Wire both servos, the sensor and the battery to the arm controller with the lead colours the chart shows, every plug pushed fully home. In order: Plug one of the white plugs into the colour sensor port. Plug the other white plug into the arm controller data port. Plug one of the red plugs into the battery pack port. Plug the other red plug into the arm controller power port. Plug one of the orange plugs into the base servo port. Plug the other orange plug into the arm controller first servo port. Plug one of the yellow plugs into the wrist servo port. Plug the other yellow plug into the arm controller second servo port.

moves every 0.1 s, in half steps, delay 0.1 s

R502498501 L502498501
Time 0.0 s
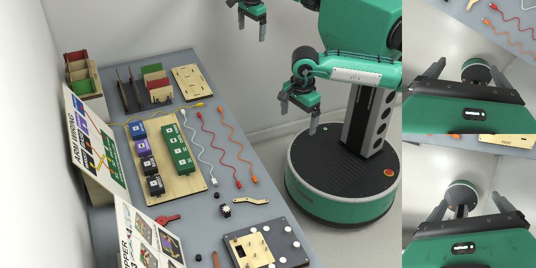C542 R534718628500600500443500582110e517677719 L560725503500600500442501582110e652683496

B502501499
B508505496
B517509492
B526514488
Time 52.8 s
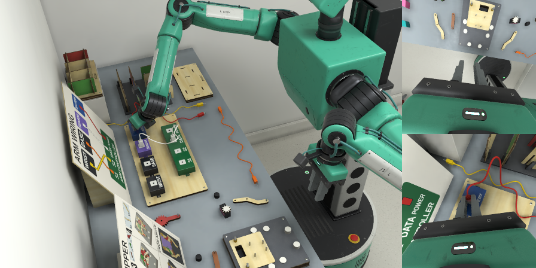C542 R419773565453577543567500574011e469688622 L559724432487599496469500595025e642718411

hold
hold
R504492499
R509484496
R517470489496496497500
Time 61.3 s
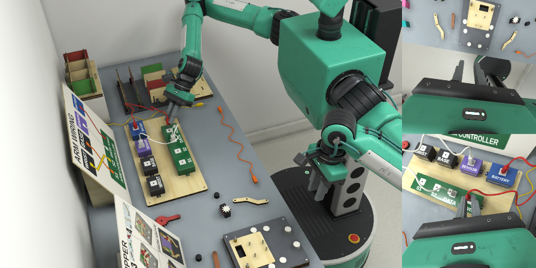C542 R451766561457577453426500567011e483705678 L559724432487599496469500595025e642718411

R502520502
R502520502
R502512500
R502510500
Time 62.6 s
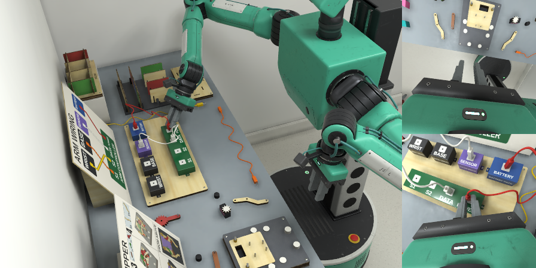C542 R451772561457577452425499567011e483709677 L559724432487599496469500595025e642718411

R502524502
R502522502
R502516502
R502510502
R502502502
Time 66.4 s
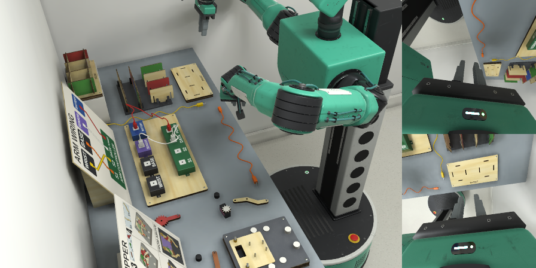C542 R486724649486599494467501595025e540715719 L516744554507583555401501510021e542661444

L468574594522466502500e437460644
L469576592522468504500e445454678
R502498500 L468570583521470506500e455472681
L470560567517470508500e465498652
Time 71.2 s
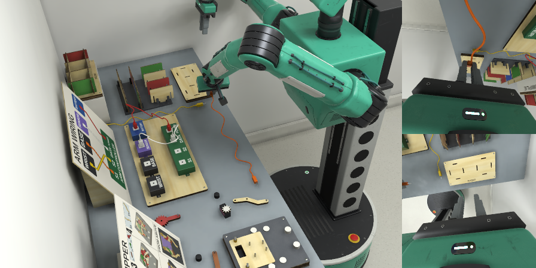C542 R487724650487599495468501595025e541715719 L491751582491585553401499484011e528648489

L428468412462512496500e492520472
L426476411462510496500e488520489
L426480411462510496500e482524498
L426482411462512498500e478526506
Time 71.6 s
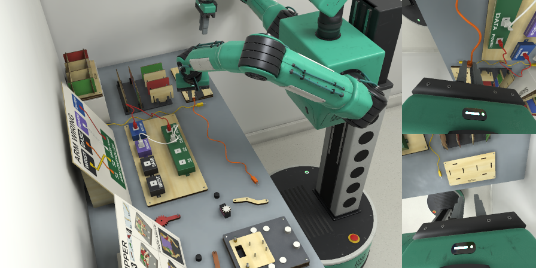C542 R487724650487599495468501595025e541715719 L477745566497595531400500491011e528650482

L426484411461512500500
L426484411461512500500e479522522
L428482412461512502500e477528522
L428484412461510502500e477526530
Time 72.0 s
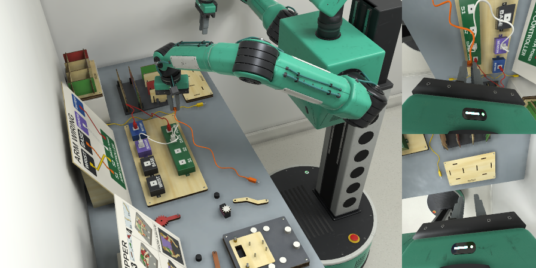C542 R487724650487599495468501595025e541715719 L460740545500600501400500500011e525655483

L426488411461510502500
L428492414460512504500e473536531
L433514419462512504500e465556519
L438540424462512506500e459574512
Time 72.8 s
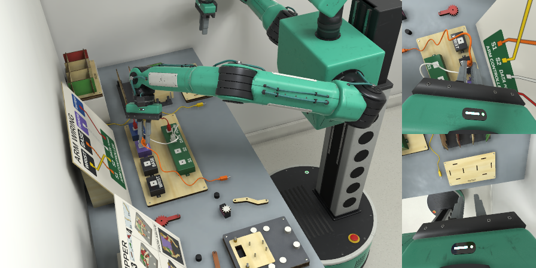C542 R487724650487599495468501595025e541715719 L436754516492586449401500516011e513676491

L505562503478508506500e480564516
L505542503485506505500e489542516
L504520503
L504508501
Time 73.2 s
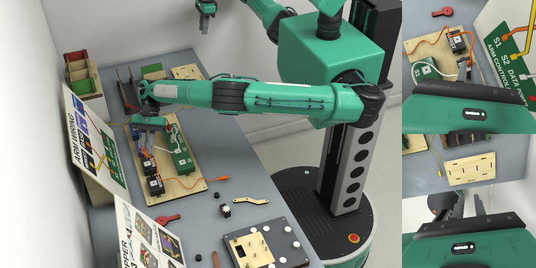C542 R487724650487599495468501595025e541715719 L436765517486577438402500521011e509688494

L502500498500500500500
hold
hold
hold
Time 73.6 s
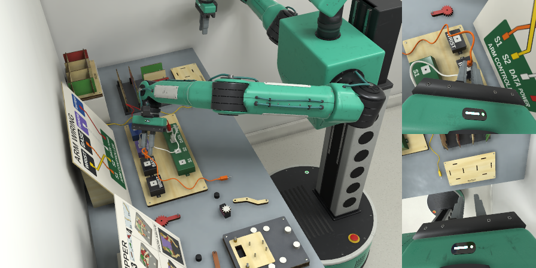C542 R487724650487599495468501595025e541715719 L436766517486577437402500521011e508689494

hold
L498506500
L496514501e495526505
L498516502e494534499
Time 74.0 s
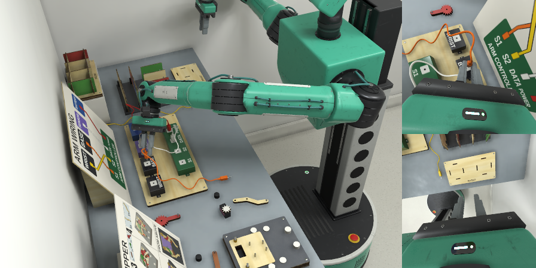C542 R487724650487599495468501595025e541715719 L435767517486577437402500521011e508690494

L500512500e494530499
L502508498
L502508498
L502508498
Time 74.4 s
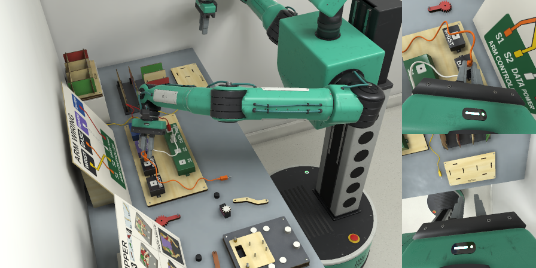C542 R487724650487599495468501595025e541715719 L435770517487577437402500521011e507695494

L502506498
hold
L502502500
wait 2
L502508500
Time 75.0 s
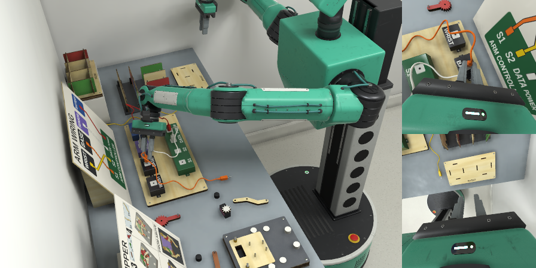C542 R487724650487599495468501595025e541715719 L435771517487577437402500521011e507696494

L502516500
L502522498
L502522498
L502522498
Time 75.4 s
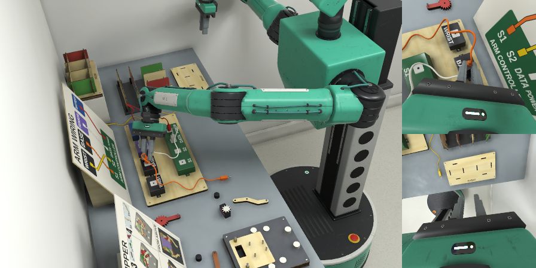C542 R487724650487599495468501595025e541715719 L435773517486576437402500521011e507697494

hold
L502506500
L502500500
L502496500
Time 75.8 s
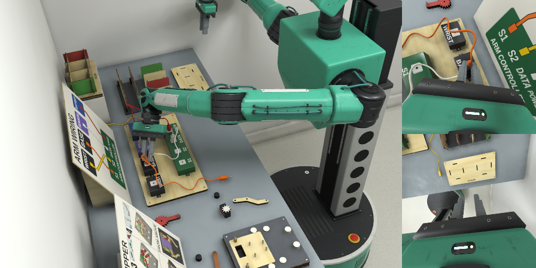C542 R487724650487599495468501595025e541715719 L435774517486576436402500521011e507698494

L502494498
hold
hold
L502494500500500500514
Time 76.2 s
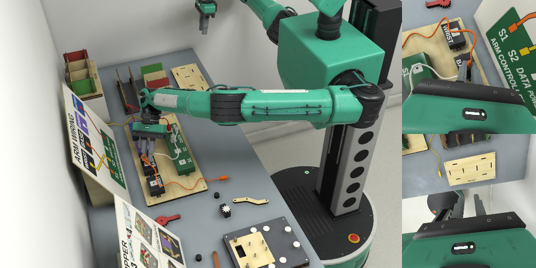C542 R487724650487599495468501595025e541715719 L435774517487577437402500521011e507697493

hold
hold
hold
L504494503
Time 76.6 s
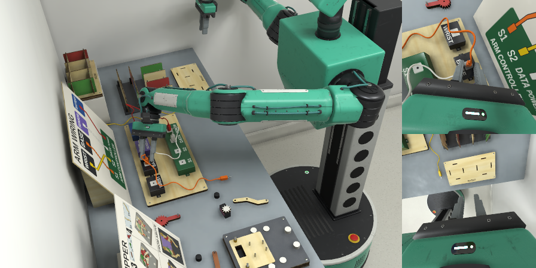C542 R487724650487599495468501595025e541715719 L435773517487577437402500521025e507697494

L504484509
L508468520504502501500
L510456531511508498500e507468497
L513442535520516494500
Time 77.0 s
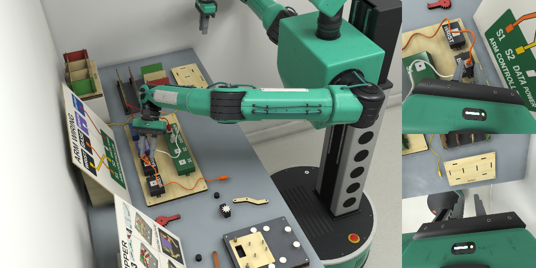C542 R487724650487599495468501595025e541715719 L435770520486577438402500522025e507695494

L514428540526522491500
L516418540531524488496
L517414538535528487500
L530422523536530483500e523466439
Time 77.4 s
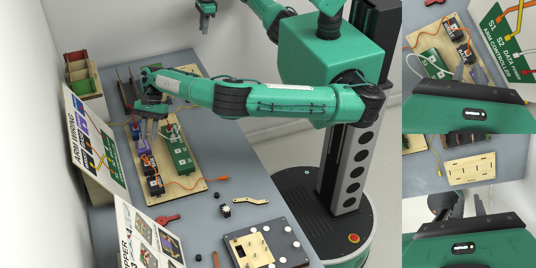C542 R487724650487599495468501595025e541715719 L438756528483588455407500536022e510686487

L553434499537532481500e528476416
L572452476535532479500e534494397
L582470460534530474500e537514391
L583486454532530472500e538528397
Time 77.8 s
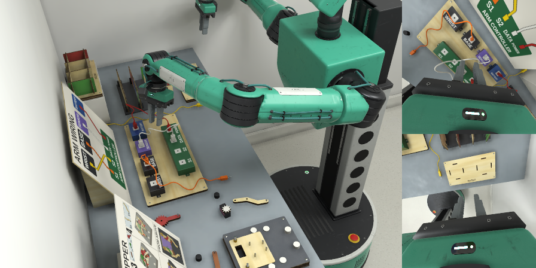C542 R487724650487599495468501595025e541715719 L447742530488598483417500556021e516681470

L582496451530532472500e538538406
L582506450529532469500e538544416
L580516449527532467500e533548431
L576530450526532464500e528552444
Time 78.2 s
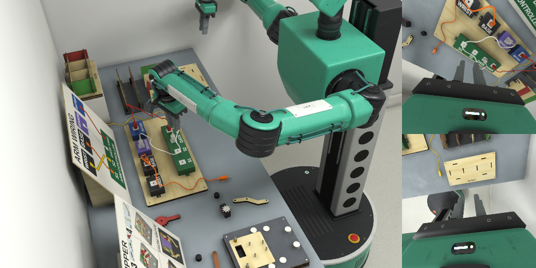C542 R487724650487599495468501595025e541715719 L464740520507600507433500574021e525687449

L571544453524530464500
L564554458522530464500
L557562463518532463500
L550568465516532460500
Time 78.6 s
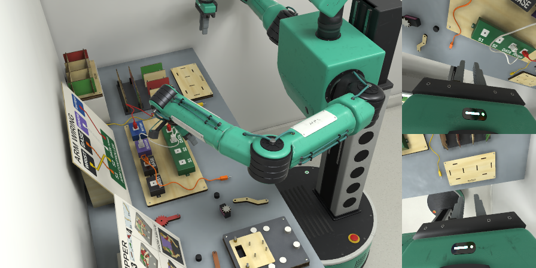C542 R487724650487599495468501595025e541715719 L479749511534592520451499587021e530699439

L543574470514532460500e485560513
L536570475512530464500e479536524
L531558480509526467500e473520533
L524544484506522473500e477512530
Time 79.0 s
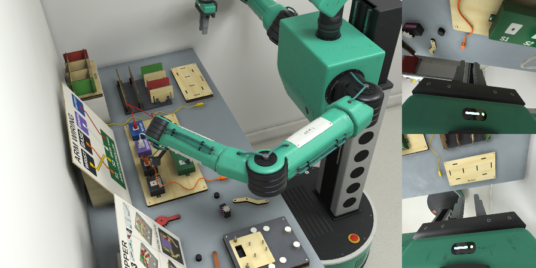C542 R487724650487599495468501595025e541715719 L487762505560578519470500595021e528710440

L517530487502516480500e477506530
L510518492500510488500e488502518
Le491490512
L504504499
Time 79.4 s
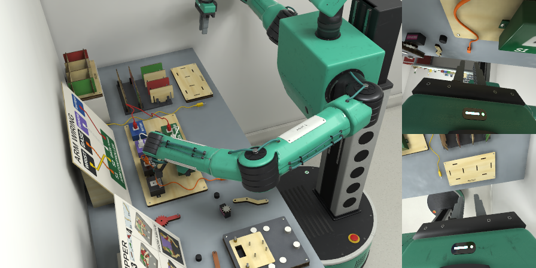C542 R487724650487599495468501595025e541715719 L491771502576564512485500599021e524711445

hold
hold
hold
L513504499
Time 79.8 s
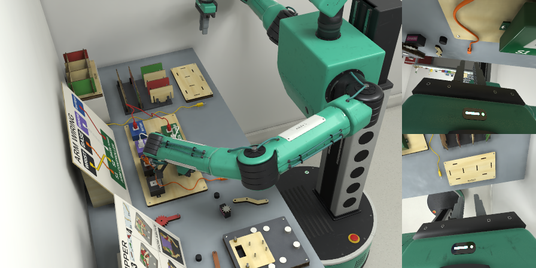C542 R487724650487599495468501595025e541715719 L492772502576564511485500599021e524711446

L524510501500496500500
L536520503500494500500
L544528505500494500500e517506479
L540538502500494500500
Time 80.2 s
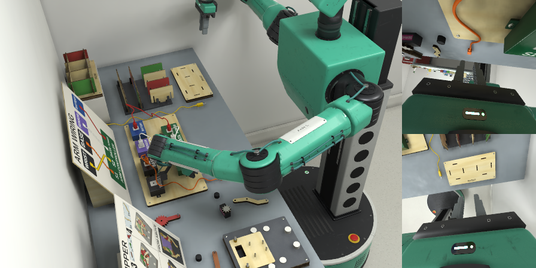C542 R487724650487599495468501595025e541715719 L496774503576564513483500599021e526712443

L530542502500494500500
L520536502500494500500
L508522500
L502514498
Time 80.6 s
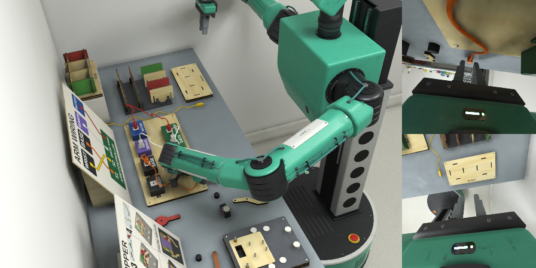C542 R487724650487599495468501595025e542715719 L502782504575564516479500598021e529715440

L502512498
hold
hold
hold
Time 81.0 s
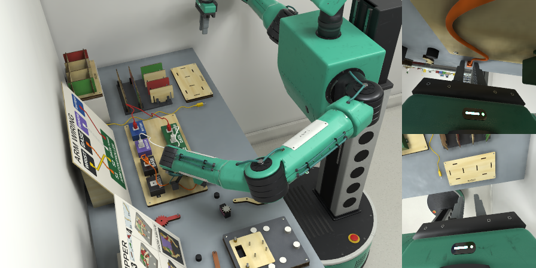C542 R487724650487599495468501595025e542715719 L502784503575564516478501598021e529717440

hold
L502502500502498502479
hold
R502498498
hold
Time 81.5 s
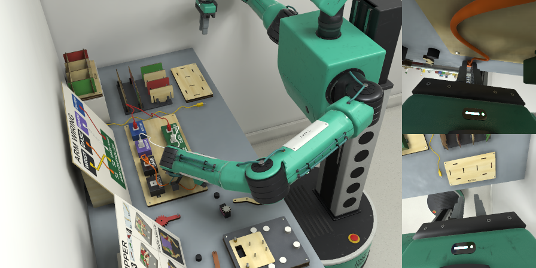C542 R487724650487599495468501595025e541715719 L502784503575564517478500597011e529717439

hold
hold
hold
L502492500
L500482502500500502500
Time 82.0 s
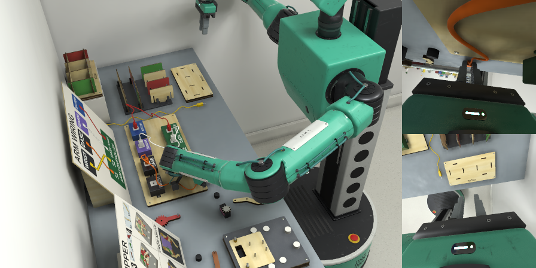C542 R487724650487599495468501595025e542715719 L502784503575564517478500598011e529717440

L496464501498502510500
L494452501496502520500
Re496498499 L489438504494504529500e511442486
L482432507493504535500e510434490
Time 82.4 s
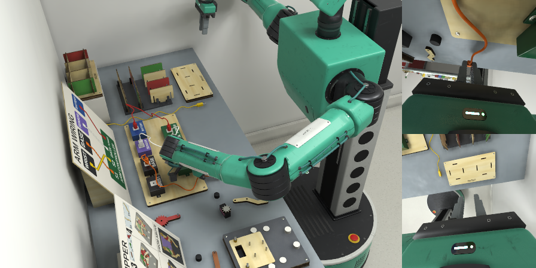C542 R487724650487599495468501595025e542715719 L501776504568572515479500598011e530712438

L473432511493504542500e512434492
L465438513492504547500e513434495
L460446514492506549500
L456454517492506549500
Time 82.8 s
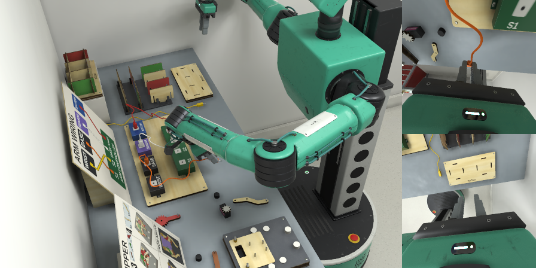C542 R487724650487599495468501595025e541715719 L494763506542590507482500598011e533697436

L451466519494506550500
L447474520493506552500
L447482520493504552500
L449488520496504550500e500476508
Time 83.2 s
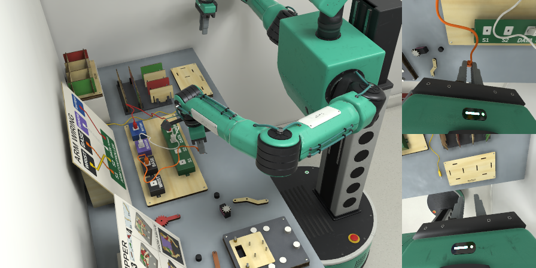C542 R487724650487599495468501595025e541715719 L483756511507600501487500599011e535688437

L449498518496506550500
L450506516495506552500
L456518515495504552500
L462528515496504550500
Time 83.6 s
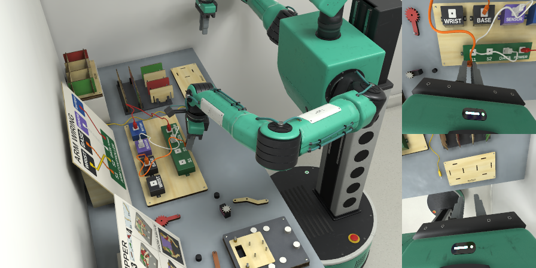C542 R487724650487599495468501595025e541715719 L471756515470595497490500600011e535685438

L475534511497506544500
L488536508498506538500
L497530504500504531500e497528495
L500520500499502522500
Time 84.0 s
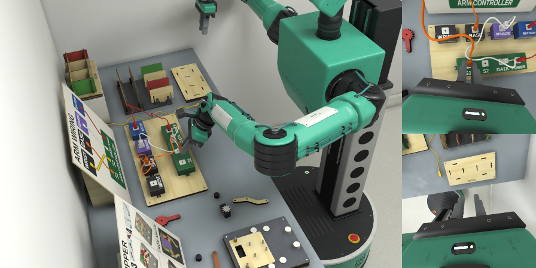C542 R487724650487599495468501595025e541715719 L466763517444583496494500600011e533690438

L502510498500500512500
hold
hold
hold
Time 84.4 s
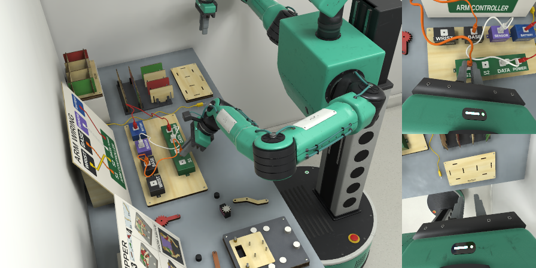C542 R487724650487599495468501595025e541715719 L466765517436577497495500600011e533693437

hold
hold
hold
hold
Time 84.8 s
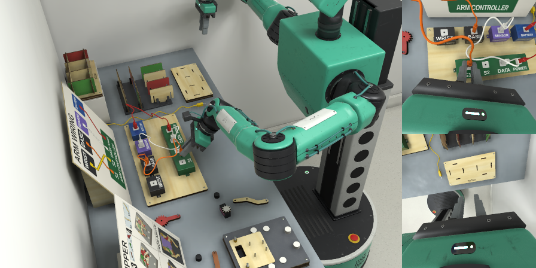C542 R487724650487599495468501595025e541715719 L466765517436577497495500600011e533693437

hold
hold
L500510498
L500520498
L502520498
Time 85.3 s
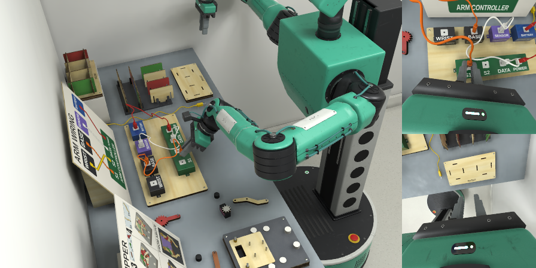C542 R487724650487599495468501595025e541715719 L466766517436577497495500600011e533693437

L502514498
L502510498
L502508500
L502508500
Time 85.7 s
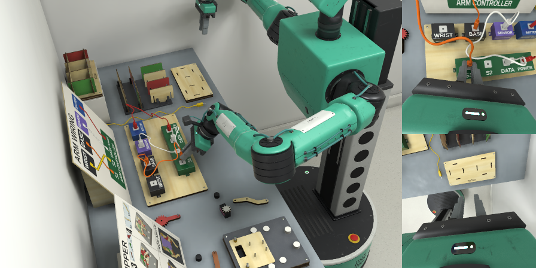C542 R487724650487599495468501595025e541715719 L466770517436577497495500600011e532696437

L502506498
L502506498
hold
hold
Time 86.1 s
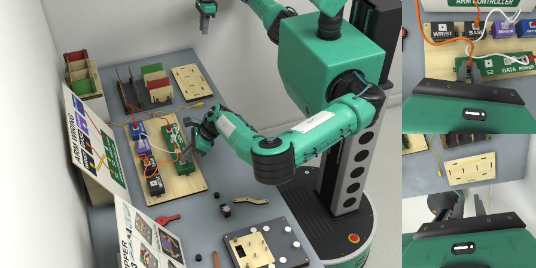C542 R487724650487599495468501595025e541715719 L466771517436577497495500600011e532697437

hold
L500508498
L502518498e495508505
L502524498
L500522498
